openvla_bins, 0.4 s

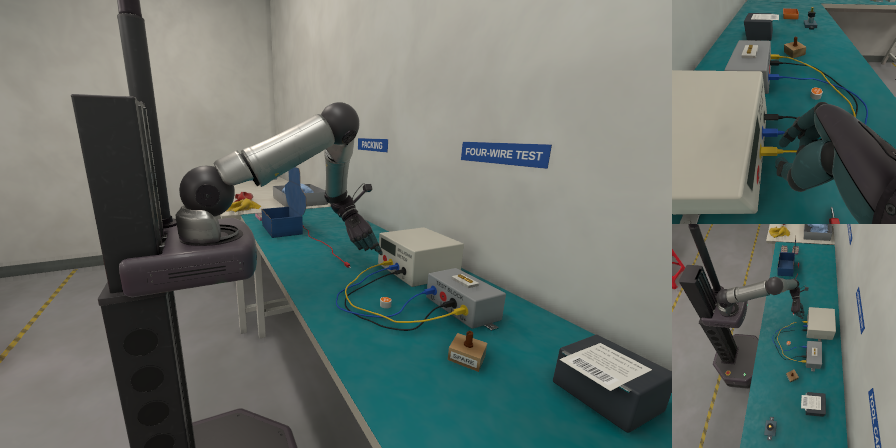R 138 82 1065, 56 78 28, 10 27 -96, 3, tips 11 38 121, 15 67 126, 7 44 65, -10 42 58, -22 41 52. Base. Camera 444, 1 -96 -27

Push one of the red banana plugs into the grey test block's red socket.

96 113 143 127 209 152 22 130 126 129 128 127 128 128 127 131 128 127 131 128 127 131 128 128 128
